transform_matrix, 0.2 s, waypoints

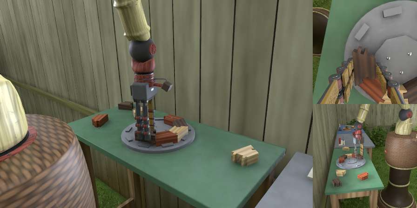R 501 84 57, -1 0 -100, 94 34 -1, 46. Base. Camera -9 -478 416, 67 67 -33, 70 -72 -5
matrix: -0.345 0.939 -0.007 0.501 0.939 0.345 -0.003 0.084 -0.001 -0.007 -1.000 0.057; gripper: 0.046
base: 0.000 0.000 0.000

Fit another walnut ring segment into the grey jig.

matrix: -0.345 0.939 -0.005 0.501 0.939 0.345 -0.003 0.084 -0.001 -0.006 -1.000 0.050; gripper: 0.036
